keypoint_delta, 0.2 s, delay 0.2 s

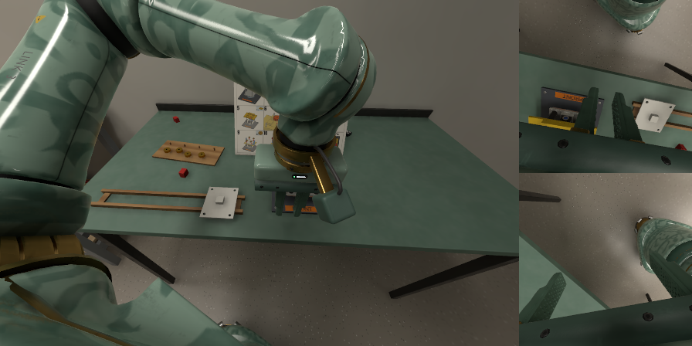R 438 248 -8, 0 100 1, -52 1 -85, 110. L 50 260 167, 0 100 0, -100 0 6, 20. Base. Head 29 46. Camera 446, 0 72 70, 100 0 0

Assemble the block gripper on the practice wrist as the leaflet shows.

R500500500 L431529554478500502522501500 B500500500 E500500
